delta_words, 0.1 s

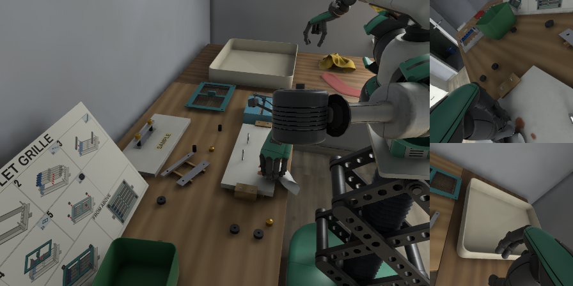R 423 415 1340, 0 100 1, -73 -1 68, 34, tips 15 22 124, 24 72 125, 7 71 125, -10 40 66, -22 39 60. L 152 593 695, 0 100 -1, 43 1 90, 0, tips 12 -52 121, 22 -46 124, 3 -52 128, -12 -47 122, -27 -49 109. Camera 638, 0 57 82, 100 0 0

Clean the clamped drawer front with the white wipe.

R left 1t500500500i500500500m500500500r500500500l500500500 L right 3 down 4 away 15 tipaway 0t508473483i497518491m503516491l500500500
